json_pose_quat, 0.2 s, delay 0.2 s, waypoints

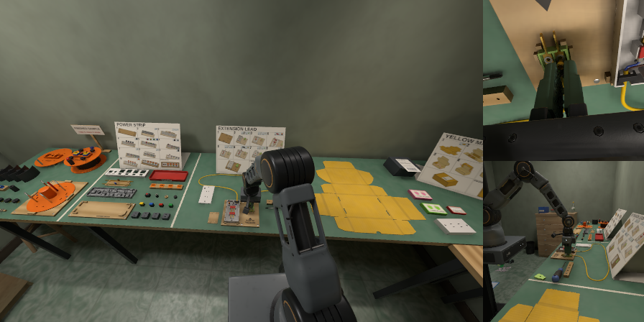R 497 91 42, 0 0 -100, 12 99 0, 6. Base. Camera 24 162 745, 75 -4 -66, -6 -100 0
{"arm": {"position": [0.497, 0.091, 0.042], "rotation": [0.002, -0.059, -0.998, 0.000], "gripper": 0.006}, "base": [0.000, 0.000, 0.000]}

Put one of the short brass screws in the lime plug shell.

{"arm": {"position": [0.496, 0.091, 0.036], "rotation": [0.003, -0.059, -0.998, -0.001], "gripper": 0.000}, "base": [0.000, 0.000, -0.001]}
